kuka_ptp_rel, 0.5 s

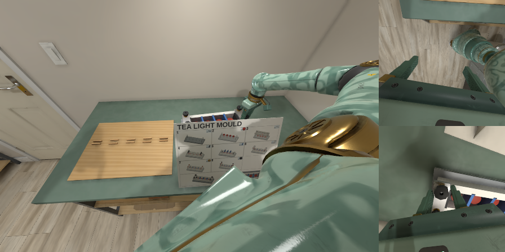R joints 22 92 -47 86 115 -72 -163, 315 -610 967, 1 0 -100, 6 100 0, 42. L joints 105 68 -84 127 148 -125 60, 344 290 1196, 0 0 -100, -70 -72 0, 110. Torso joints 432. Base. Head -37 49. Camera 100 -47 1467, 53 -40 -75, -60 -80 0

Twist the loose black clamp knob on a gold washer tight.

R: PTP_REL {A1 0.05, A2 -0.20, A3 0.10, A4 -0.34, A5 0.06, A6 -0.24, A7 -0.20}
R: GRIP(6.1)
L: PTP_REL {A1 0.00, A2 -0.06, A3 -0.01, A4 -0.03, A5 0.00, A6 0.00, A7 0.03}
